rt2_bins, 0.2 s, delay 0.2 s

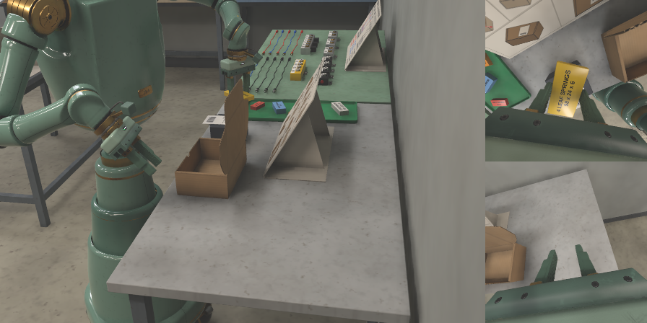R 406 -291 226, 62 28 -74, 39 -92 -2, 36. L 261 332 181, 0 -1 -100, -35 -94 1, 51. Base. Camera 1199 -1146 805, -48 75 -45, 85 52 -4

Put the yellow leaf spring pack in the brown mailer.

0 128 128 128 128 128 128 171 135 85 117 129 128 162 171 128 128 128
